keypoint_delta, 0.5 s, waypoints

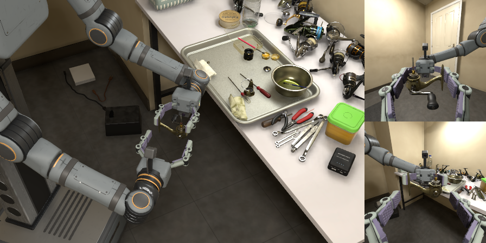R -41 889 780, 31 0 95, 95 1 -31, 103. L -33 864 810, -31 -18 -93, -95 -1 31, 77. Camera 1037, -1 73 69, 100 1 0

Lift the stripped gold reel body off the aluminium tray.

R510501530498500500499501502 L500499501505502497496502501
